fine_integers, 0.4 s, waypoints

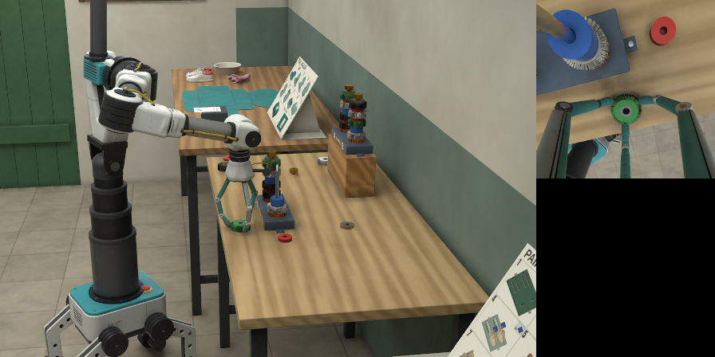R 185 -558 16, 1 0 -100, -94 -34 0, 55, tips 0 -33 199, 30 17 200, -30 17 200. Base. Camera -896 -2324 917, 52 78 -34, 83 -55 0
18501,-55791,1646,-25712,17991,-59,5469,0,-3272,19933,2996,1686,19965,-2981,1663,19960,0,0,0

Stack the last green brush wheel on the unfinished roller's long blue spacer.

18748,-55918,4313,-25711,17990,-55,3676,0,-1172,19433,296,186,19165,-281,163,19160,-7,7,-3
